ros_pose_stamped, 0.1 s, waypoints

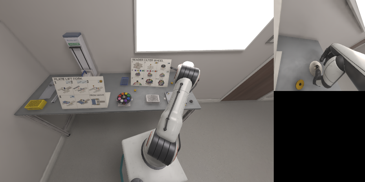R 631 -595 26, 1 -3 -100, 50 -87 3, 21, tips 24 37 155, 24 97 157, 9 62 105, -14 57 94, -30 56 85. Base. Camera 16 130 767, 62 -20 -76, -31 -95 0
pose: {position: {x: 0.6309, y: -0.5945, z: 0.0258}, orientation: {x: 0.966, y: 0.258, z: 0.003, w: 0.017}}
gripper: {position: 0.0211}
thumb: {thumb_x: 0.0236, thumb_y: 0.0367, thumb_z: 0.1546}
index: {index_x: 0.0238, index_y: 0.0966, index_z: 0.1566}
middle: {middle_x: 0.0089, middle_y: 0.0617, middle_z: 0.1054}
ring: {ring_x: -0.0140, ring_y: 0.0570, ring_z: 0.0940}
little: {little_x: -0.0305, little_y: 0.0555, little_z: 0.0845}
base: {forward: 0.0000, left: 0.0000, turn_left: 0.000}

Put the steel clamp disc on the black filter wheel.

pose: {position: {x: 0.6287, y: -0.5955, z: 0.0214}, orientation: {x: 0.966, y: 0.256, z: 0.002, w: 0.020}}
thumb: {thumb_x: 0.0241, thumb_y: 0.0372, thumb_z: 0.1541}
index: {index_x: 0.0235, index_y: 0.0964, index_z: 0.1566}
middle: {middle_x: 0.0088, middle_y: 0.0616, middle_z: 0.1062}
ring: {ring_x: -0.0149, ring_y: 0.0571, ring_z: 0.0940}
little: {little_x: -0.0299, little_y: 0.0548, little_z: 0.0846}
base: {forward: 0.0003, left: 0.0004, turn_left: 0.000}
